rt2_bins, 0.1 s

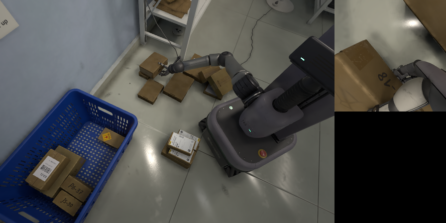R 273 -689 95, 51 -85 -16, -7 15 -99, 63, tips 14 2 106, 17 80 107, 3 76 105, -11 76 102. Base. Camera 686 84 1104, -27 -37 -89, -90 43 10

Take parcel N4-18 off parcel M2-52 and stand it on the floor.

0 128 128 136 136 135 132 102 127 128 127 128 128 128 128 128 128 128 127 128 128 128 128
